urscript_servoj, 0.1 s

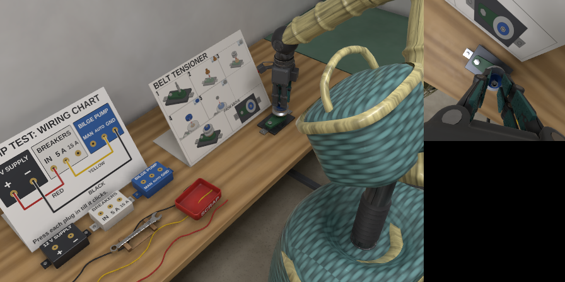R joints 153 33 -1 109 -40 -47 -15, 666 -448 942, 0 0 -100, 46 -89 0, 24. Torso joints 556. Base. Camera -140 439 1874, 59 -43 -69, -63 -78 -6
servoj([2.6784, 0.5711, -0.0259, 1.8999, -0.6913, -0.8263, -0.2683])
rq_move(200)
set_torso([0.556])
set_base([0.000, 0.000, 0.0000])

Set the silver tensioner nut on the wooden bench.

servoj([2.6689, 0.4587, -0.1107, 1.8995, -0.5192, -0.7588, 0.1059])
